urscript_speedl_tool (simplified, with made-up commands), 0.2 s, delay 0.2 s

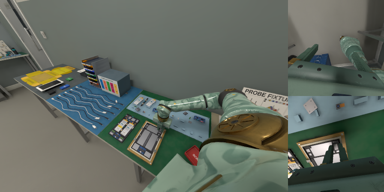R 115 592 377, 0 100 -1, 87 0 -50, 18. L -480 368 -119, 0 100 0, 79 0 62, 110. Base. Camera 1529, 0 62 78, 100 0 0

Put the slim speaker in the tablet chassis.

right: speedl(in_tool([-0.003, -0.001, 0.022, -0.20, -0.09, 0.00]), a=5)
right: rq_move(218)
left: speedl(in_tool([0.000, 0.000, 0.000, 0.00, 0.00, 0.00]), a=5)
left: rq_move(0)
set_base([0.000, 0.000, 0.00])
